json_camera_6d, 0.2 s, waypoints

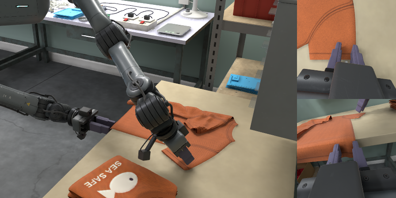R -135 98 1134, 91 22 -35, -41 42 -81, 28. L 106 163 943, 46 62 63, 47 43 -77, 24. Base. Camera 1366, 4 -88 -47
{"right": {"position": [-0.135, 0.098, 1.134], "rotation": [0.038, -0.882, -0.470, -0.409, 0.415, -0.812], "gripper": 0.028}, "left": {"position": [0.106, 0.163, 0.943], "rotation": [0.753, -0.652, 0.091, 0.465, 0.430, -0.773], "gripper": 0.024}, "base": [0.000, 0.000, 0.000]}

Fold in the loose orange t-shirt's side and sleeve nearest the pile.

{"right": {"position": [-0.135, 0.098, 1.134], "rotation": [0.039, -0.882, -0.470, -0.403, 0.417, -0.815], "gripper": 0.028}, "left": {"position": [0.106, 0.168, 0.945], "rotation": [0.753, -0.652, 0.091, 0.465, 0.431, -0.773], "gripper": 0.024}, "base": [0.000, 0.000, 0.000]}
